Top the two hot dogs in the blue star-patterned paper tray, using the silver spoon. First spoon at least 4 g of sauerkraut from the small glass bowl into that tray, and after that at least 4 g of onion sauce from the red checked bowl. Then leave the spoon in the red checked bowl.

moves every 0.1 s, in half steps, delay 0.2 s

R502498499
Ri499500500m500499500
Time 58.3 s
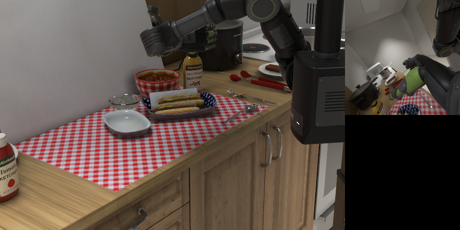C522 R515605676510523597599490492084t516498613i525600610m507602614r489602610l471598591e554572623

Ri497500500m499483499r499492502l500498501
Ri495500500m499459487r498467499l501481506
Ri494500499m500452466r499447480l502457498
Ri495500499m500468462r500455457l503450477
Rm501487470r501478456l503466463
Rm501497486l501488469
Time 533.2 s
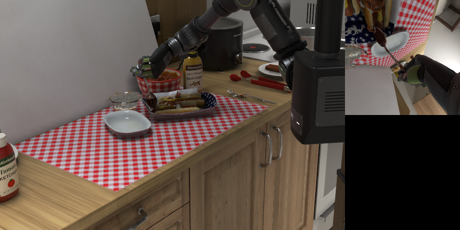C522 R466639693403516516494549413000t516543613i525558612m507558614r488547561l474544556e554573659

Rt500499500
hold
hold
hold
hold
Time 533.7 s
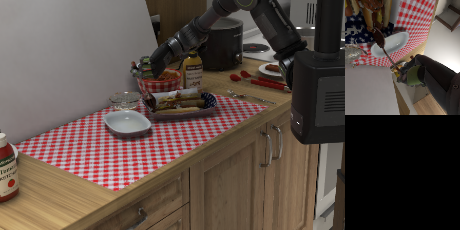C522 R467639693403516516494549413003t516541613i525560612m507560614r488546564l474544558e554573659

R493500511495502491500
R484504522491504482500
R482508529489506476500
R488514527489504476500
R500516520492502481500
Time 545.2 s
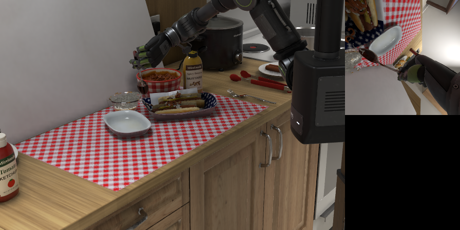C522 R466634698408530525486534407000t516546613i526557611m506555613r488548555l474545551e553572658

hold
hold
hold
hold
hold
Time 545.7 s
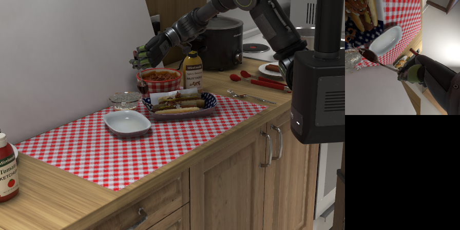C522 R466634698408530525486534407000t516546613i526557611m506555613r488548555l474545551e553572658

hold
hold
hold
hold
hold
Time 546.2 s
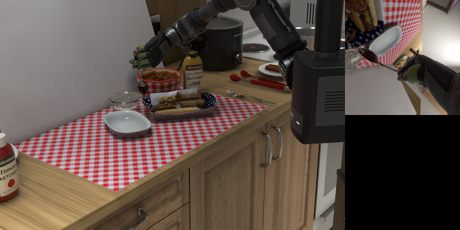C522 R466634698408530525486534407000t516546613i526557611m506555613r488548555l474545551e553572658

hold
hold
hold
hold
hold
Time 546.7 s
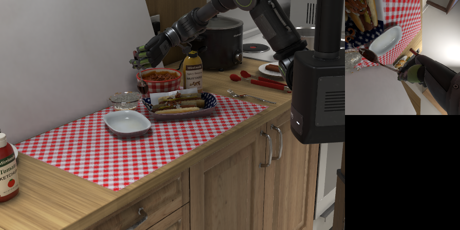C522 R466634698408530525486534407000t516546613i526557611m506555613r488548555l474545551e553572658

hold
R497476512512508496500
R493456531524516492500
R491454545531522488500
R494472558531526488500
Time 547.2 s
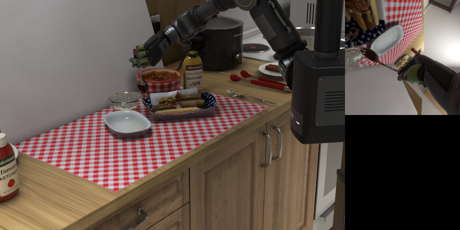C522 R466631701409530529484539409000t516546613i526557611m506555613r488548555l474545551e553572656

R494492573524528489500
R496508584519530492500e470524503
R502520582517526492500e470526510
R509528567515520493500e477522513
R513540543515512496500e485514514
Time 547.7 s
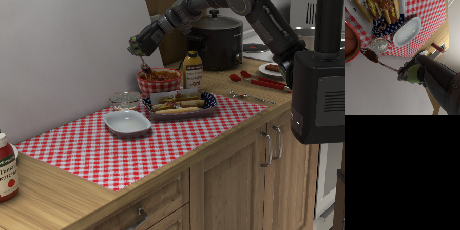C522 R464628719422529556469559426000t516546613i526557611m506555613r488548555l474545551e549574651

R515552519512504499500e493510513
R514556505512500499500
R512552503510500500500
R510544503509500498500
R508538501509500498500
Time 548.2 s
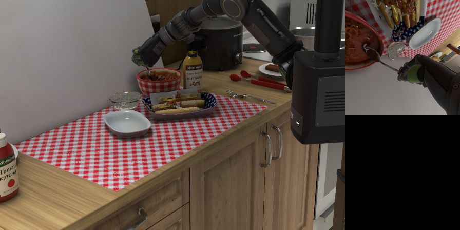C522 R467640728427525564466568435000t516546613i526558612m506555613r488548555l474545551e545578654

R506536501509500498500
R507536502510500497500
R507532502508500497500e488512504
R507526502506500495500
R505522504506500495500
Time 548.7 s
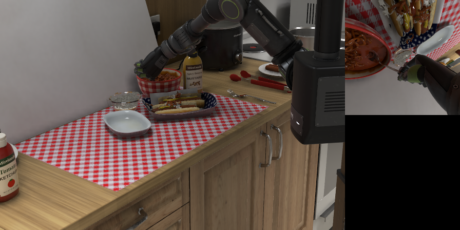C522 R468650729427521565468574440000t516546613i526558612m506555613r488548555l474545551e544579657

R505522504508500497500
R504514502
R503506500502500499500
hold
hold
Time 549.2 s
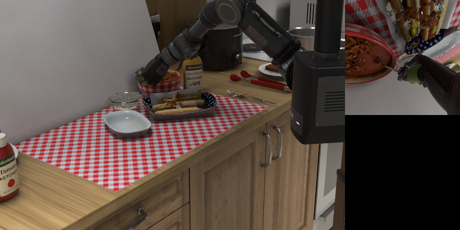C522 R469655730428520566470577444000t516546612i526557611m506555613r488548555l474545551e542582658

hold
hold
hold
hold
hold
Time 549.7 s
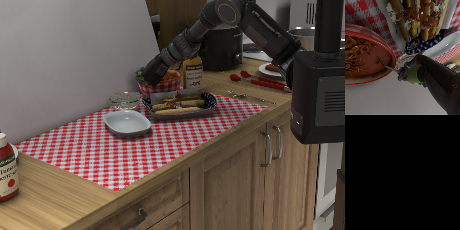C522 R469655730428520566470577444000t516546612i526557611m506555613r488548555l474545551e542582658

hold
hold
hold
hold
hold
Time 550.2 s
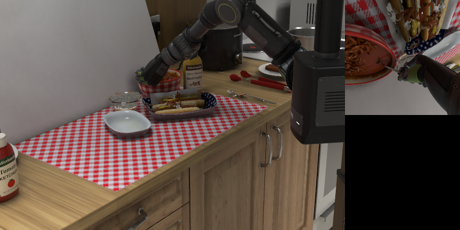C522 R469655730428520566470577444000t516546612i526557611m506555613r488548555l474545551e542582658

hold
hold
hold
hold
hold
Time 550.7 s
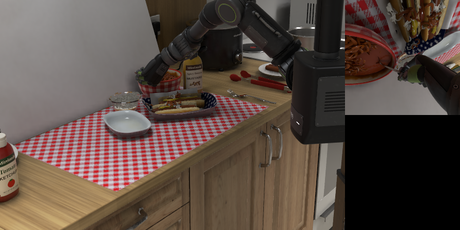C522 R469655730428520566470577444000t516546612i526557611m506555613r488548555l474545551e542582658

hold
hold
hold
hold
hold
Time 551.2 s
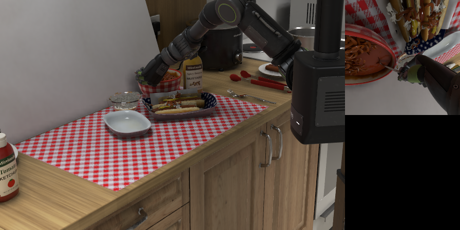C522 R469655730428520566470577444000t516546612i526557611m506555613r488548555l474545551e542582658

hold
hold
hold
hold
hold
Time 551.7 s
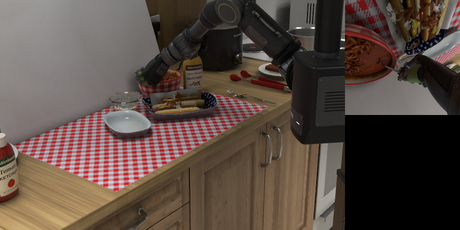C522 R469655730428520566470577444000t516546612i526557611m506555613r488548555l474545551e542582658

hold
hold
hold
hold
hold
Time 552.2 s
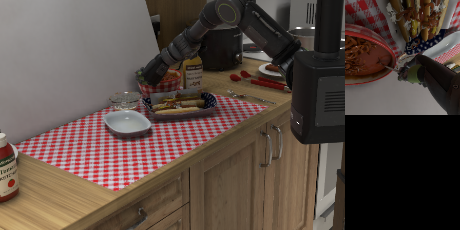C522 R469655730428520566470577444000t516546612i526557611m506555613r488548555l474545551e542582658

hold
hold
hold
hold
hold
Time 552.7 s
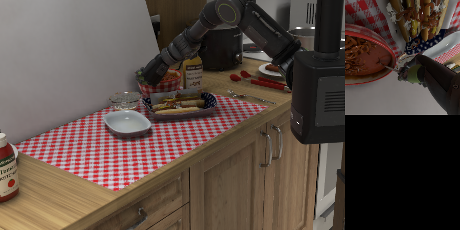C522 R469655730428520566470577444000t516546612i526557611m506555613r488548555l474545551e542582658

hold
hold
hold
Rt501504498i500498499
Rt500501500i500499500m500499500
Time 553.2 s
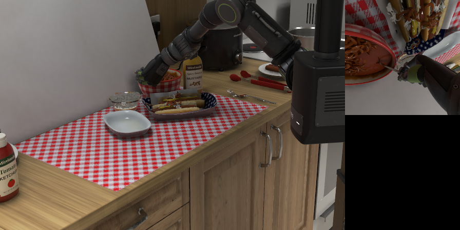C522 R469655730428520566470577444000t516546612i526557611m506555613r488548555l474545551e542582658

Rt500499500i500501500m500501500
Rt500499500i500502500m500502500
Rt500498500i500502500m500503500
Rt500498500i500504501m500503500
Rt500493500i501509502m500507500r500500501l500500501
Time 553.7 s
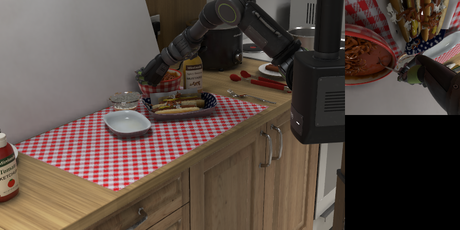C522 R469656730428520566470577444000t516544613i525557611m506557613r488548555l474545551e542582658

Rt500486500i500517502m500512500r500499504l500499503
Rt500486501i500514502m500512501r500497504l500499505
Ri500508501r500500504
Rt500495500i500503500r500500503
Rm501502500r500500503l500500502
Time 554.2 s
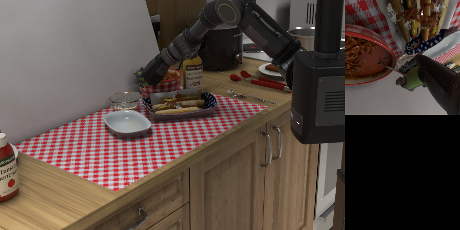C522 R469656730428520566470577444022t516532613i526571614m506569614r488546559l474544554e542582658

Rr500499503l500500502
hold
R504496495r500500502
R515496486l500500501
R524494476
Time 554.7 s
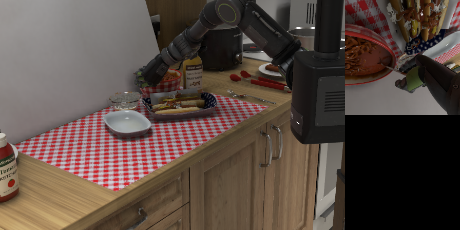C522 R469656730428520566470577444027t516529613i526572614m507572614r488546563l474544557e542582658

R531490471
R532484470
R532472470
R532458470e526470462
R529440472e529470455
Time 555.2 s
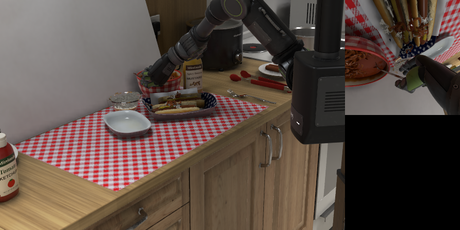C522 R475653724428520566470577444027t516529613i526572614m507572614r488546564l474544558e545577654

R526428475e533474454
R520418480e533476454
R516412485e529482455
R511406489e524486459
R508412491e519492465
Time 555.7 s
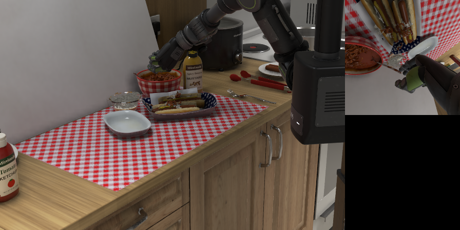C522 R482637718428520566470577444027t516529613i526572614m507572614r488546564l474544558e553570643

R505444494
hold
R500496500
hold
hold
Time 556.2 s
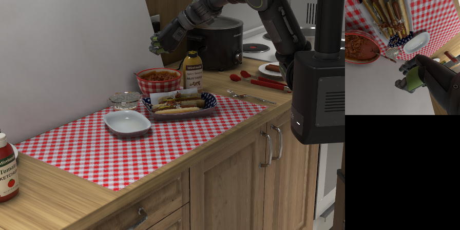C522 R483623717428520566470577444027t516529613i526572614m507572614r488546564l474544558e558568636

hold
hold
hold
hold
hold
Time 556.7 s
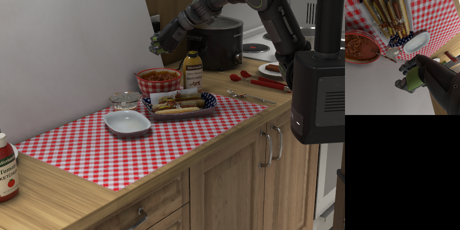C522 R483623717428520566470577444027t516529613i526572614m507572614r488546564l474544558e558568636

hold
hold
hold
hold
hold
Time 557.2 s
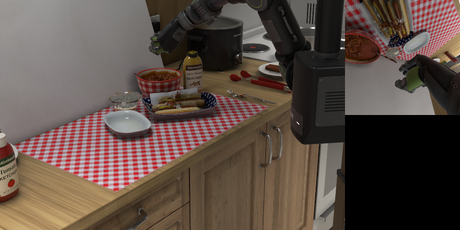C522 R483623717428520566470577444027t516529613i526572614m507572614r488546564l474544558e557568636

hold
hold
hold
hold
hold
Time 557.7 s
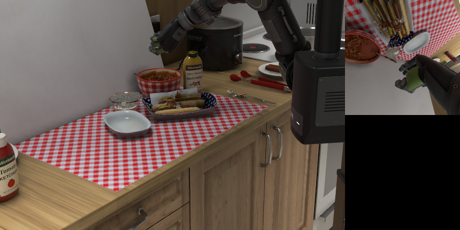C522 R483623717428520566470577444027t516529613i526572614m507572614r488546564l474544558e557568636

hold
hold
hold
hold
hold
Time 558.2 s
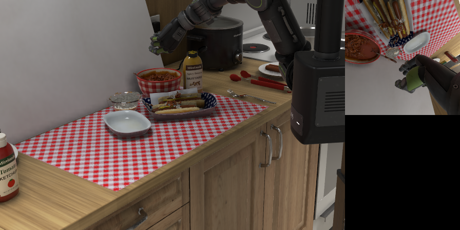C522 R483623717428520566470577444027t516529613i526572614m507572614r488546564l474544558e557568636

hold
hold
hold
hold
hold
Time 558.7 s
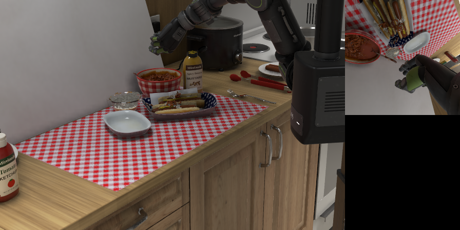C522 R483623717428520566470577444027t516529613i526572614m507572614r488546564l474544558e557568636

hold
hold
hold
hold
hold
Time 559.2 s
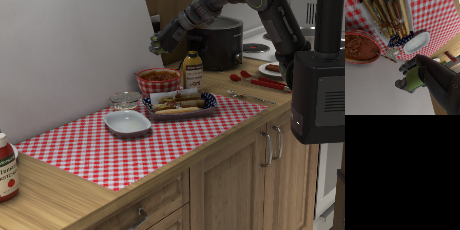C522 R483623717428520566470577444027t516529613i526572614m507572614r488546564l474544558e557568636

hold
hold
hold
hold
hold
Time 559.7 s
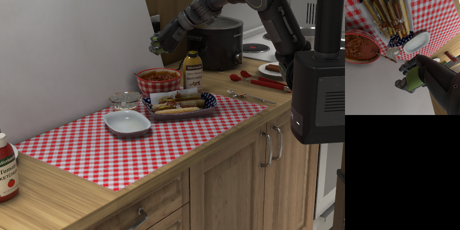C522 R483623717428520566470577444027t516529613i526572614m507572614r488546564l474544558e557568636

hold
hold
hold
hold
hold
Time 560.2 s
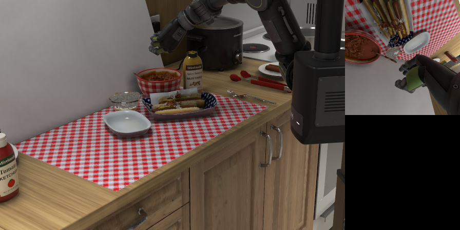C522 R483623717428520566470577444027t516529613i526572614m507572614r488546564l474544558e557568636

hold
hold
hold
hold
hold
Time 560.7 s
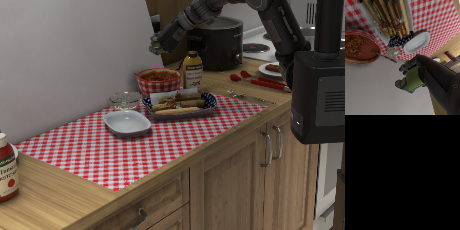C522 R483623717428520566470577444027t516529613i526572614m507572614r488546564l474544558e557568636

hold
hold
hold
hold
hold
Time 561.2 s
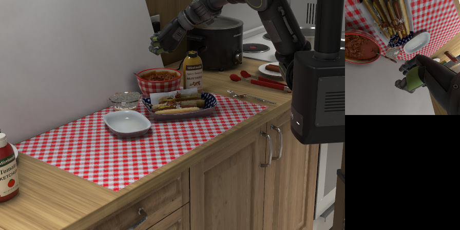C522 R483623717428520566470577444027t516529613i526572614m507572614r488546564l474544558e557568636

hold
hold
hold
hold
hold
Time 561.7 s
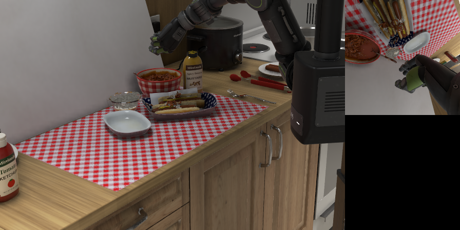C522 R483623717428520566470577444027t516529613i526572614m507572614r488546564l474544558e557568636

hold
hold
hold
hold
hold
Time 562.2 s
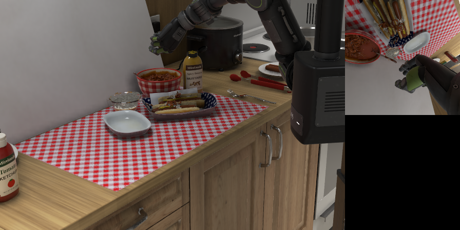C522 R483623717428520566470577444027t516529613i526572614m507572614r488546564l474544558e557568636

hold
hold
hold
hold
hold
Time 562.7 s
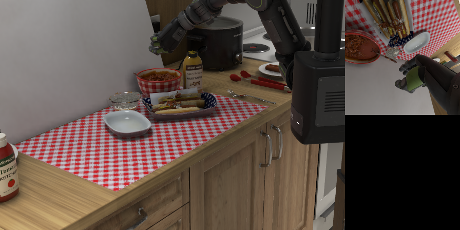C522 R483623717428520566470577444027t516529613i526572614m507572614r488546564l474544558e557568636

hold
hold
hold
hold
hold
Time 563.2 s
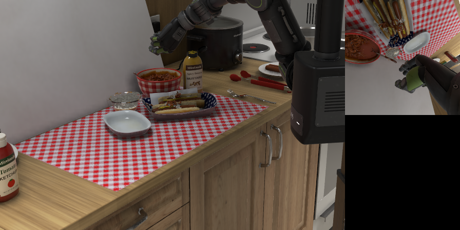C522 R483623717428520566470577444027t516529613i526572614m507572614r488546564l474544558e557568636

hold
hold
hold
hold
hold
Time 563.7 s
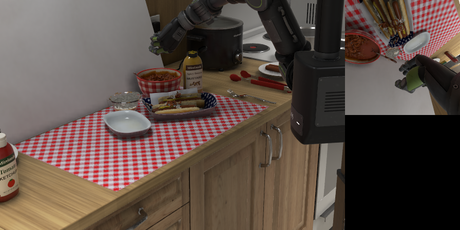C522 R483623717428520566470577444027t516529613i526572614m507572614r488546564l474544558e557568636

hold
hold
hold
hold
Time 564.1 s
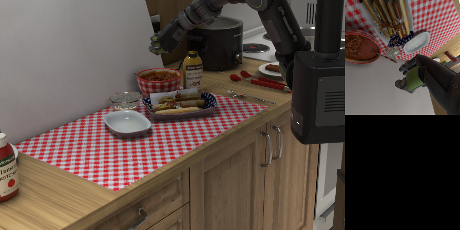C522 R483623717428520566470577444027t516529613i526572614m507572614r488546564l474544558e557568636

hold
hold
hold
hold
hold
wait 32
done
